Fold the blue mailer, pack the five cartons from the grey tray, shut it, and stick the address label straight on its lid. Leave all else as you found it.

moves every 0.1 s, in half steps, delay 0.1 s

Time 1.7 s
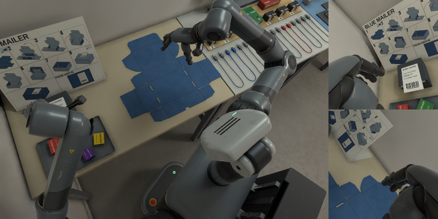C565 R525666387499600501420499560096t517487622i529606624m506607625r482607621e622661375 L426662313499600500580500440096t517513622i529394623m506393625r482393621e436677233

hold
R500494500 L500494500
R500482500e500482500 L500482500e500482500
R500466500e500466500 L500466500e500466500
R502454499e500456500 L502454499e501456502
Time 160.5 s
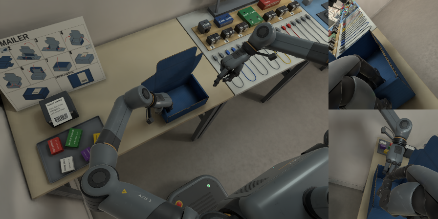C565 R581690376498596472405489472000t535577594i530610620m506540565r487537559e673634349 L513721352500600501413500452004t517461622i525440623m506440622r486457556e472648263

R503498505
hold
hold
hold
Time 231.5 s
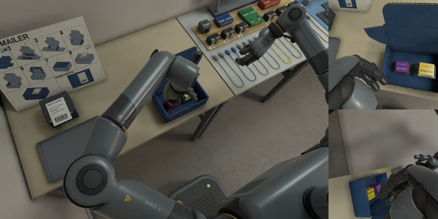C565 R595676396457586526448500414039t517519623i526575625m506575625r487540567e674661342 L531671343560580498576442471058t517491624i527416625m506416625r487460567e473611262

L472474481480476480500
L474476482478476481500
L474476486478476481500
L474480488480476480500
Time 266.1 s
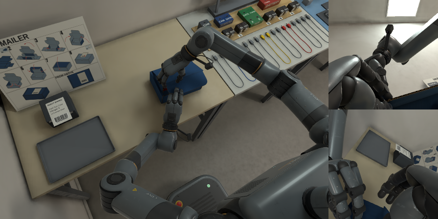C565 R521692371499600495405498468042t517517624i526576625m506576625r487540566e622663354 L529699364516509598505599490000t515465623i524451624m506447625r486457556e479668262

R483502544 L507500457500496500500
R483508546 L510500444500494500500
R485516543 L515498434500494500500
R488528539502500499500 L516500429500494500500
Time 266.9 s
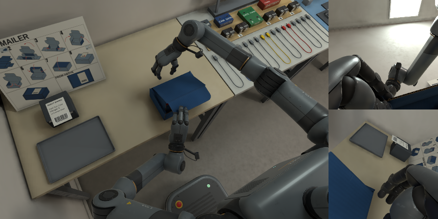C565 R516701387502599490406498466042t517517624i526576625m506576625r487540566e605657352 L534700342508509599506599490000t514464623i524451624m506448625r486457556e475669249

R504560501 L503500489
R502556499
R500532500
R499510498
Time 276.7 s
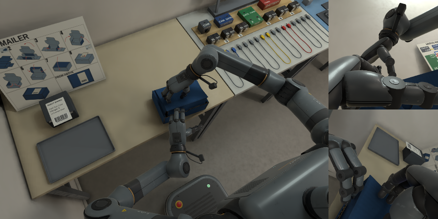C565 R527704359499600495404498471041t518518624i526576625m506576625r487540566e633672351 L533710341514547587526584452061t579507607i526430625m506430624r487460567e472665244

R504526493 L501486465t468491502
R502524493t501499500 L495484464t492490499
R503522495t500499500 L489482466t498488500
R501522498 L482484470t500486500
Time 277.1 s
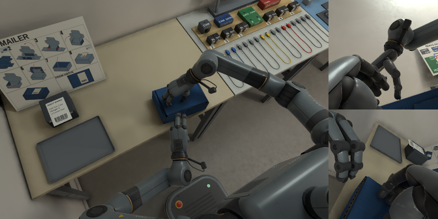C565 R528709358499600495404498471041t519518624i526576625m506576625r487540566e634674349 L533707333514547587526584451052t517497623i526429625m506428624r487460567e470662239

R501522498t499499500 L479486475t500487500
R501516498 L478488479t500496500i500501500m500501500
R502510499t499499500 L479490483t501488498i500506498m500506498r500500498
Rt499499500 Lt500496500i500499500m500499500r500501500
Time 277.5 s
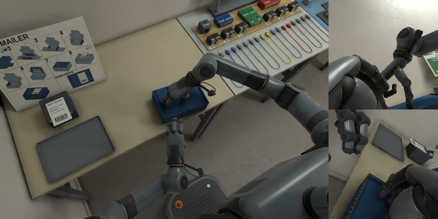C565 R528712357499600495404498472042t518518623i526576625m506575624r487540566e634675348 L529704328514547587526583451038t517483624i526429625m506429624r487460567e467656232

L496500499t500493499i500501500m500501500r500500499
Lt499501501i500497501m500497501r500500501
Rt499500501
Rm500501501
Li500499500
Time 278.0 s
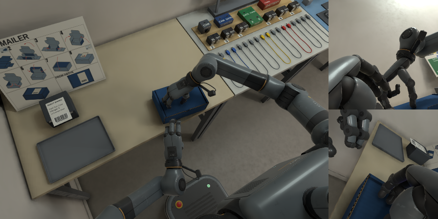C565 R528712357499600495404498472042t517518624i526576625m506575624r487540566e634675348 L527703326514547587526584451033t517478624i526429625m506429624r487460567e467655231

Rt499499500 L499500502
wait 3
R501502502t499503500i500496500m500498500 L487498514485502504500e492468500
R501492502t499509500i499491500m500492500 L474496526469506508500
R501472502t500512500i499487500m500488500 L463494533463506510500
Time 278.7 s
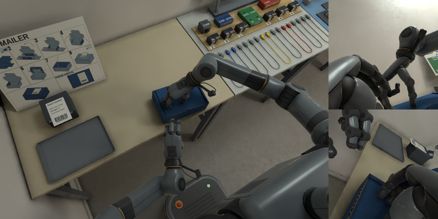C565 R528712357499600495404498472041t517518624i526575625m506575625r487540566e634675349 L526703327514550585525582448034t517478624i526428625m506429624r487460567e466652231

R506456507t500512500i499491500m500488500 L456494530463506510500
R532460529501502502500t500504500i499493500m500494500 L446492531464506512500
R560474554501504502500t500504500m500496500 L433492535464506514500
R576486569501506502500t501512497i499492498m500494498r500500499 L419492538464506514500
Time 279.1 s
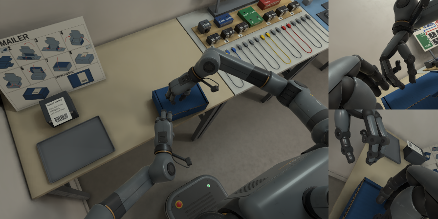C565 R531705360499600496404497472015t517531624i525563625m506562625r487540566e637672350 L516703334512573568516566426034t517478624i526428625m506429624r487460567e465638228

R579488572501508502500t500502500i500499500m500499500r500501500 L407492539467504515500e501446496
R579490570501510502500t500499500i500501500e556494491 L400490535473502514500e502454501
R578488568502512501500r500500501e553494490 L394490530477500514500
R576484567504514501500 L393492525481500513500
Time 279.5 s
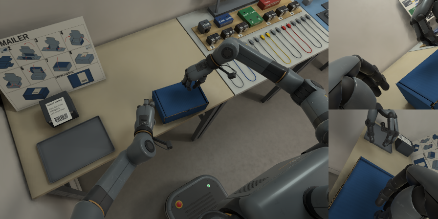C565 R547702375496600496403496478008t517535623i525559625m506560625r487541566e649670349 L497702341506588548508547412034t517478624i526428625m506429624r487460567e465628227

R568480562507514502500 L394494522485498512500
R542486541504510501500 L393494518489496511500
L393494516492496510500
R500500500 L391498511495494512500
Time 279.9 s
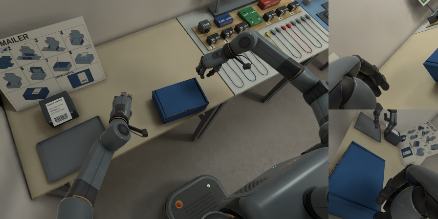C565 R561699387495600500401495487010t517534623i525560625m506560625r487540567e659668348 L474700346497593537505537407034t517478624i526428625m506429624r487460567e465624228

L389498505499492511500
L392496500503490510500
L394498491506488509500
L396498482513486509500
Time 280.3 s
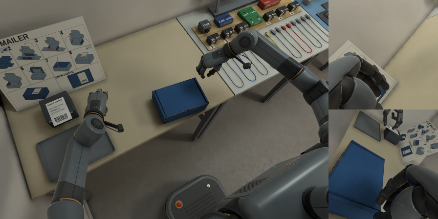C565 R561699387495600500401495487010t517534623i525560625m506560625r487540567e659667348 L449699347489593535508535407034t517478624i526428625m506429624r487460567e465630227

L400500473517482508500
L411502462520478507500
L425502454524476506500
L444504447528476505500
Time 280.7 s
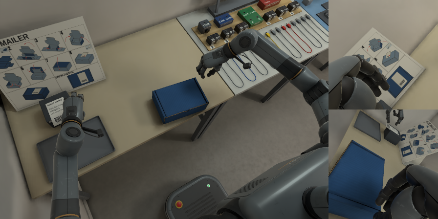C565 R561699387495600500401495487010t517534623i525560625m506560625r487540567e659667348 L428698342479588543517546413034t517478624i526428625m506429624r487460567e466645219

L459506441530476502500
L474508433531474500500
L486508431531474500500
L492506448523480500500
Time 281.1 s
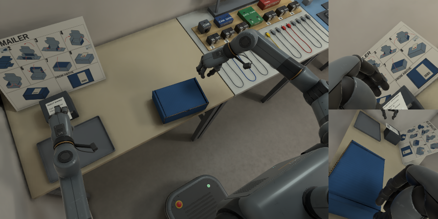C565 R561699387495600500401495487010t517534623i525560625m506560625r487540567e659667348 L418699329470578555530563428034t517478624i526428625m506429624r487460567e478670207

L499502480
hold
hold
hold
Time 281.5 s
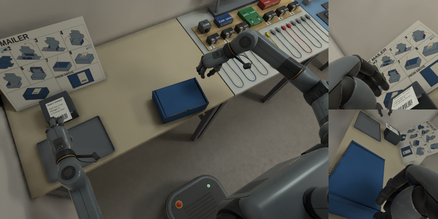C565 R561699387495600500401495487010t517534623i525560625m506560625r487540567e659667348 L417700322465572560536569438034t517478624i526428625m506429624r487460567e488681203

L502498499
hold
R502498499
hold
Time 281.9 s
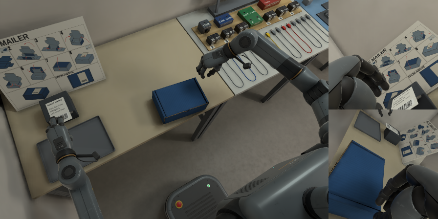C565 R561699387495600500401495487010t517534623i525560625m506560625r487540567e659667348 L417700322465572560536570438034t517478624i526428625m506429624r487460567e488681203

hold
hold
L500510506512500507500
L497524511523500515500
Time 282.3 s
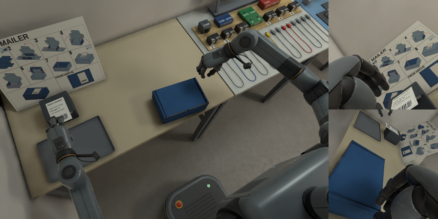C565 R561698387495600500401495487010t517534623i525560625m506560625r487540567e659667348 L417700323464571561535570438034t517478624i526428625m506429624r487460567e488681203

L497538511527500516500
L497540513529500517500
L495542520527500516500
L489542530522500513500
